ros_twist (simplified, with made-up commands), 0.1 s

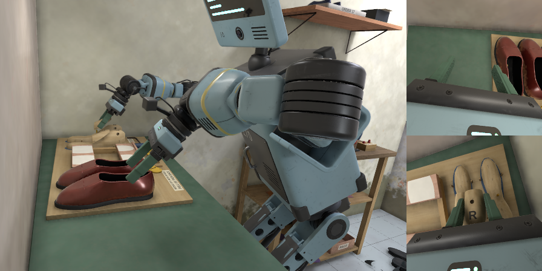R 634 -394 105, 55 12 -82, 20 -98 0, 39. L 489 236 167, 66 2 -75, 4 -100 0, 78. Base. Camera 485 849 423, -23 -94 -26, -97 21 11

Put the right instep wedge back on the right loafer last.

right_twist: {linear: {x: 0.016, y: -0.026, z: -0.013}, angular: {x: 0.00, y: 0.00, z: 0.09}}
right_gripper: {position: 0.036}
left_twist: {linear: {x: 0.000, y: 0.000, z: 0.000}, angular: {x: 0.00, y: 0.00, z: 0.00}}
left_gripper: {position: 0.078}
cmd_vel: {linear: {x: 0.000, y: 0.000}, angular: {z: 0.00}}
